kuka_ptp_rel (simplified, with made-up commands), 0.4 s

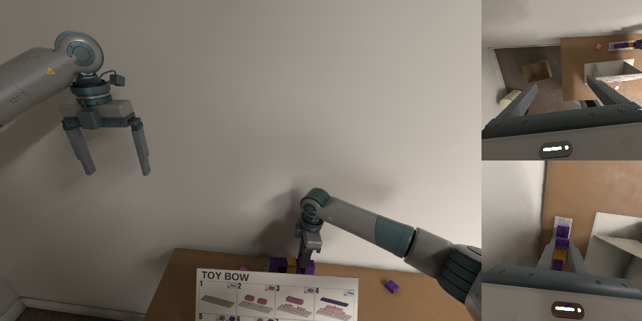R joints 61 34 -73 87 -114 88 -35, 644 -210 879, 0 0 -100, -100 7 0, 31. L joints 98 47 -70 96 -81 115 -128, 599 313 1278, 0 0 -100, 0 -100 0, 128. Torso joints 818. Base. Camera 148 2 1568, 86 1 -50, 2 -100 0

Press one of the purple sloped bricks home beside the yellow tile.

R: PTP_REL {A1 -0.09, A2 -0.39, A3 -0.11, A4 -0.50, A5 -0.18, A6 -0.21, A7 -0.06}
R: GRIP(0.0)
